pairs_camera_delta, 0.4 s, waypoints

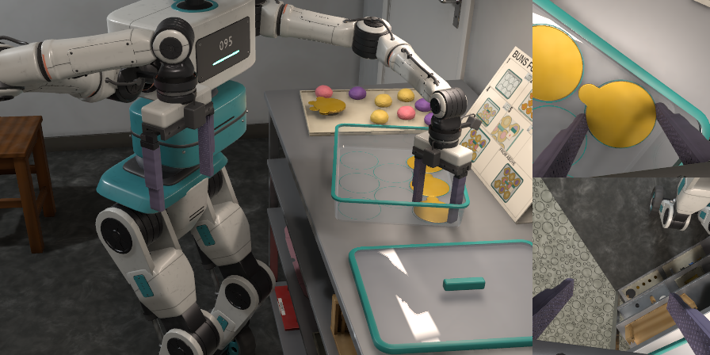R -144 13 1255, 0 87 49, 53 -42 74, 128. L 386 68 1667, 0 87 49, 61 39 -69, 93. Base. Camera 901, 0 -87 -49

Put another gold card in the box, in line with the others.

R: position x=+0 y=+0 z=+0 | L: position x=-1 y=-24 z=-12 rotation rx=-0.1 ry=+0.0 rz=-0.1 grip=+15 | base forward=+0 left=+0 turn_left=+0.0
